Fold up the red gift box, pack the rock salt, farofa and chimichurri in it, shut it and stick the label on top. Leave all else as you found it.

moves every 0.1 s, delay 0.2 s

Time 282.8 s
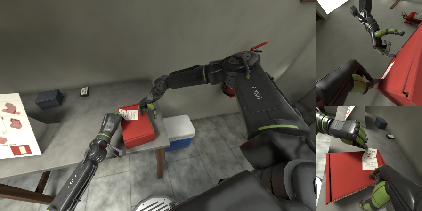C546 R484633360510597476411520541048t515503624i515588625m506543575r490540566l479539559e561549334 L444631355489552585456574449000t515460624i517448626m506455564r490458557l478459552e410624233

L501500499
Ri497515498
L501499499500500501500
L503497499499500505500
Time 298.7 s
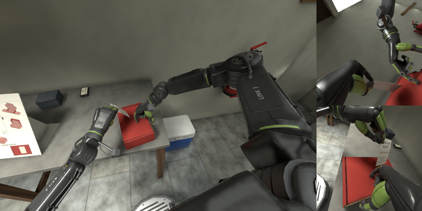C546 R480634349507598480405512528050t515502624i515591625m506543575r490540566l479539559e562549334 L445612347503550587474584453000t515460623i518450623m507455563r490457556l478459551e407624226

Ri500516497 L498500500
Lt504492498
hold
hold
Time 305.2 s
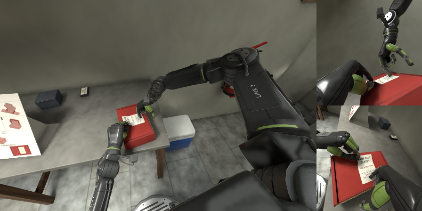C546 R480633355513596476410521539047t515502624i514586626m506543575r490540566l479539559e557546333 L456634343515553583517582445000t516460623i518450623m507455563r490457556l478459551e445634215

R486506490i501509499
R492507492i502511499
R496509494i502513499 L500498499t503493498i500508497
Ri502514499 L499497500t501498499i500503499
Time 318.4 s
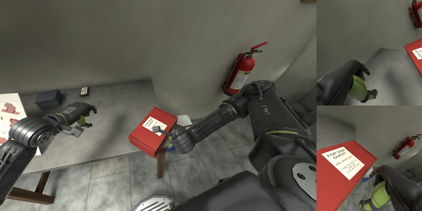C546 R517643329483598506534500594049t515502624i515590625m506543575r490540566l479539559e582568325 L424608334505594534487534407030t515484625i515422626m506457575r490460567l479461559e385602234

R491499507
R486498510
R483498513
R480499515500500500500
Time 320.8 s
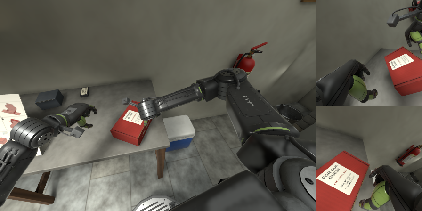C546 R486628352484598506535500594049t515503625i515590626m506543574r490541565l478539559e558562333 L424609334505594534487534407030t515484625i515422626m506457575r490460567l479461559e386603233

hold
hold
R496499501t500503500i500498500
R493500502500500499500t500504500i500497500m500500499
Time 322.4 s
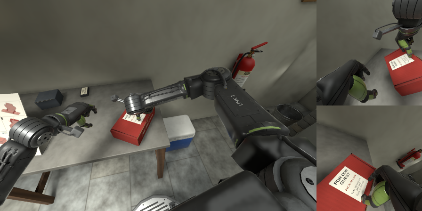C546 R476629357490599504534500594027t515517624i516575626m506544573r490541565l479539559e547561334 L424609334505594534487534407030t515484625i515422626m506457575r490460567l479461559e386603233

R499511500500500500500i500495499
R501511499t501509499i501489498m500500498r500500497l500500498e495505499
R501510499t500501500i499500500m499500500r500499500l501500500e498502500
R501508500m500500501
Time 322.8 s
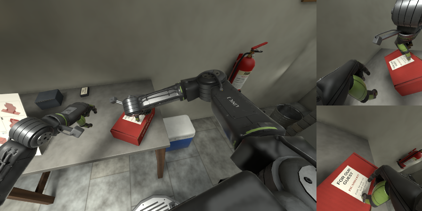C546 R474634357490599503533500594022t515520624i516570625m506544574r490541566l478539560e544564334 L424609333505594534487535407030t515484625i515422626m506457575r490460567l479461559e386603233

Ri499506501r500500501l500500501
R502503499i499506501
Rt499497501i499507501
Rt499496501i499507501
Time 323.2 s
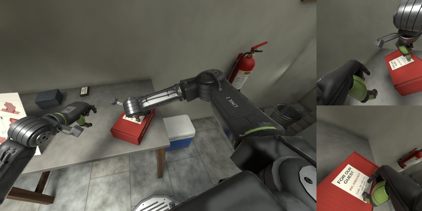C546 R474635358490599504533500594017t515523624i515568625m506544575r490540566l479539560e543563334 L424608334505594534487535407030t515484625i515422626m506457575r490460567l479461559e386602234

R502502499t499495501i499509501
R502496500t499494500i499508500
R500489501i500508500
R486487506t500499500i500501500
R474492509t500502500i500497500
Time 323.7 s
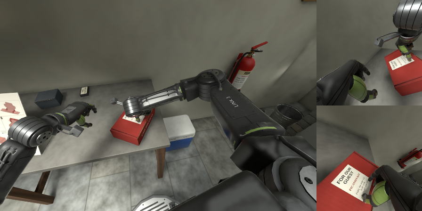C546 R474633358490599504533500594027t514518625i515578625m506544575r490540566l478539560e543562334 L424608334505594534487534407030t515484625i515422626m506457575r490460567l479461559e386602234

R478500506t501502500i500496500
R489507502i500497500
R498511500
R502511500
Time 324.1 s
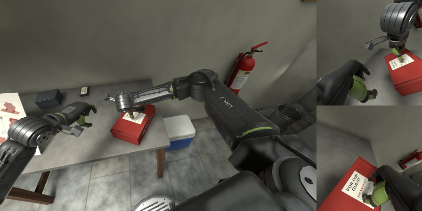C546 R466633361490599503533500594024t515520625i515575625m506544575r490540566l478539560e536564333 L424608334505594534487535407030t515484625i515422626m506457575r490460567l479461559e386602234

R502506499
R502505499t500501500
R501498499
R499490500e497493500
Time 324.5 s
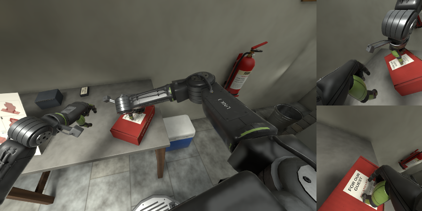C546 R465634362490599504534500594024t515520624i515574625m506544575r490540566l478539560e535565333 L424608334505594534487535407030t515484625i515422626m506457575r490460567l479461559e385602234

R486488505e485492498
R474491508
R479501505
R490506502
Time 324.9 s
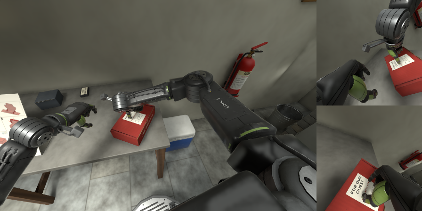C546 R459632363490599503533500594024t515520624i515574625m506544575r490540566l478539560e529564331 L424609333505594534487534407030t515484625i515422626m506457575r490460567l479461559e386602233

R498511501
R501511500500500500500
R502508499
hold
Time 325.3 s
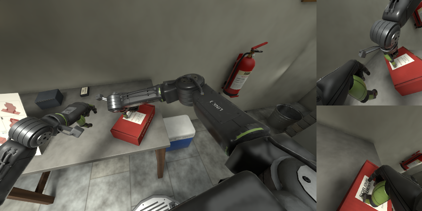C546 R456634365490599504534500594023t515520624i515573625m506544575r490540566l478539560e526566331 L424608334505594534487535407030t515484625i515422626m506457575r490460567l479461559e386602234

hold
hold
hold
hold
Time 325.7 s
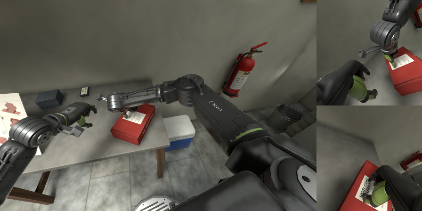C546 R456634365490599504534500594023t515520624i515573625m506544575r490540566l478539560e526566331 L424608334505594534487535407030t515484625i515422626m506457575r490460567l479461559e386603234

R503495499
R504484498500498499500t500499500i501503501
R509475496503495500500i500502500e514482506
R517474491505492499500t500496500i500504500
R525478488506488498500
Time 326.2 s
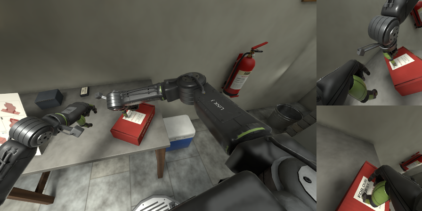C546 R457630364491599504531499595025t515520624i515575626m506544575r490540566l478539560e527564331 L424608334505594534487534407030t515484625i515422626m506457575r490460567l479461559e386602233

R529481487508485498500t500495500i500504500
R531483486508484498500
R531483486508483498500t500495500i500504500
R530483486508483498500
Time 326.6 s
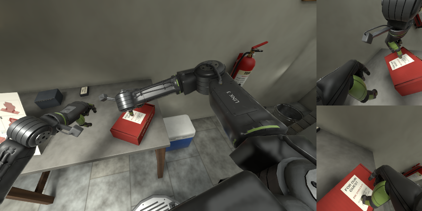C546 R468621360492599513513488598031t515515624i515579626m506544575r490540566l478539560e540556334 L424607334505594534487535407030t515484625i515422626m506457575r490460567l479461559e386602234

R530484485508484498500t500495500i500505500e540484497
R531483485508484498500
R530483486509484498500t500495500i500505500
R531486485508484497500
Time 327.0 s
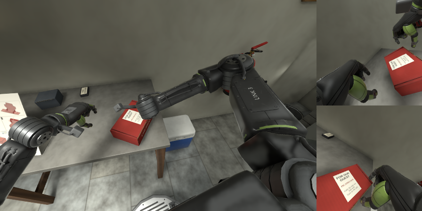C546 R481615354490597523488476596039t515510624i515584626m506544575r490540566l478539560e557552333 L424609334505594534487535407030t515484625i515422626m506457575r490460567l479461559e386603234

R529484486508485497500
R518490491505491499500
hold
hold
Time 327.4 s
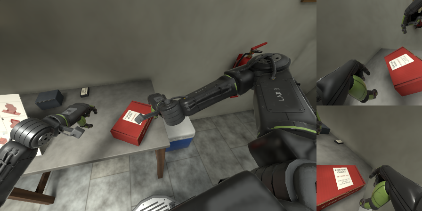C546 R493609348487594532466466588044t515506624i515588626m506544575r490540566l478539560e576548329 L424609334505594534487535407030t515484625i515422626m506457575r490460567l479461559e385603233

R499500500500500499500
R500499499
hold
hold
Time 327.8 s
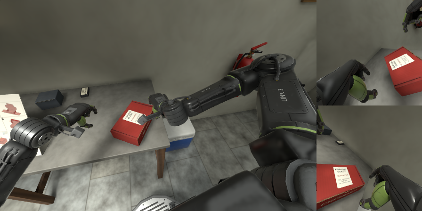C546 R493609348487594532465466587045t515506624i515588626m506544575r490540566l478539560e579548327 L424609334505594534487534407030t515484625i515422626m506457575r490460567l479461559e386603233

hold
hold
hold
hold
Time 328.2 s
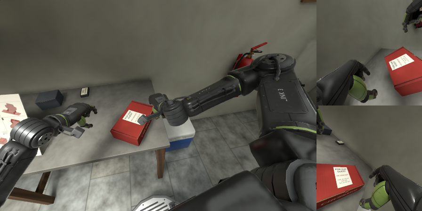C546 R493609348487594532465466587045t515506624i515588626m506544575r490540566l478539560e579548328 L424609334505594534487534407030t515484625i515422626m506457575r490460567l479461559e386603233

hold
hold
hold
hold
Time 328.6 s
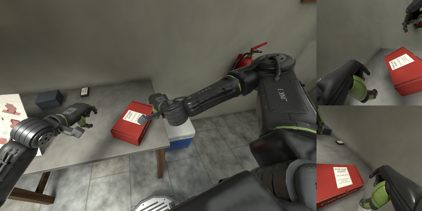C546 R493609348487594532465466587045t515506624i515588626m506544575r490540566l478539560e579548327 L424609334505594534487534407030t515484625i515422626m506457575r490460567l479461559e386603233

done
